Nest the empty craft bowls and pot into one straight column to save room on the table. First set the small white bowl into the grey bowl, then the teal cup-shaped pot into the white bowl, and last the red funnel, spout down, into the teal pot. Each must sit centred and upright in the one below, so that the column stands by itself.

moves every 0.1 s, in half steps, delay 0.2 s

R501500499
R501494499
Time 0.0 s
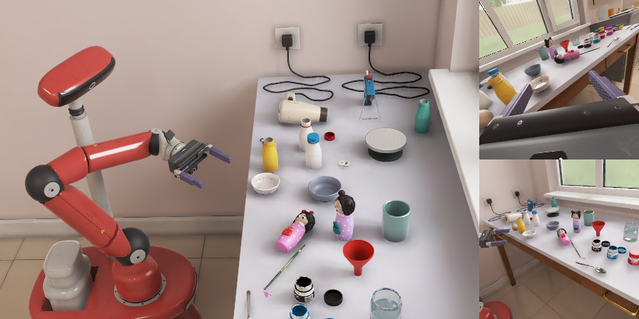C536 R460781623578507437437508423110e347768606

R501482499e500482500
R500466497e500464500
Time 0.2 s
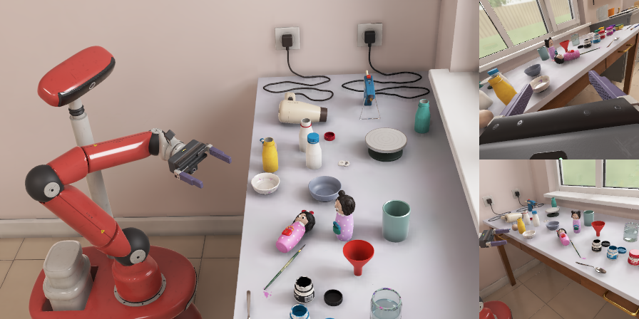C536 R460781623578507437437508423110e347768606

R501452499e500454500
R501448499e500458500
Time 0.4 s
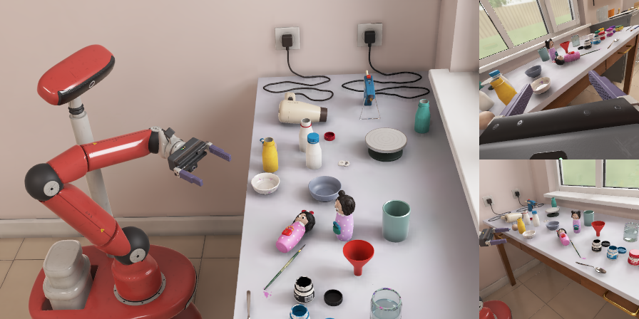C536 R460778623578507437437508423110e347767606

R501452499e500460500
R500458497e500460500
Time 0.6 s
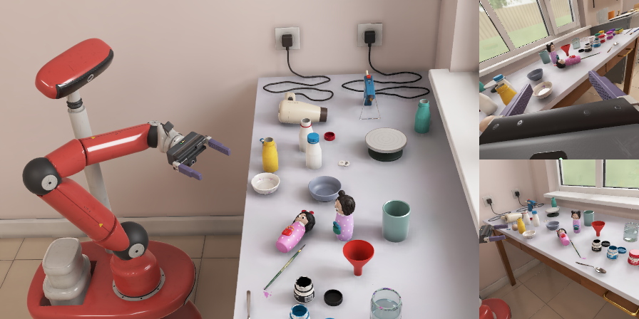C536 R460772623578507437437508423110e347762606

R500462497e500458500
R501470499e500458500
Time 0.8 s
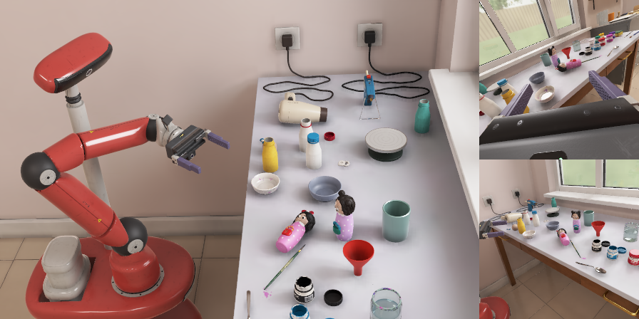C536 R460767623578507437437508423110e347758606

R501484499e501470501
hold
